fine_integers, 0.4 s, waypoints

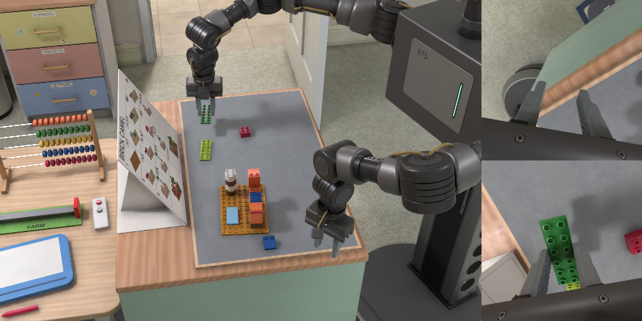R 520 -559 879, 0 0 -100, -88 47 0, 31. L 499 99 872, 0 0 -100, 37 -93 0, 42. Base. Camera 1137 901 2035, -34 -68 -65, -88 47 -2
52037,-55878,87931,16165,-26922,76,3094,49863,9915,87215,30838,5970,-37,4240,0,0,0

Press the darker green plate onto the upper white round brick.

55479,-41107,90928,16431,-26726,31,20,49877,9933,87211,30831,5965,-53,4240,-2,0,-2
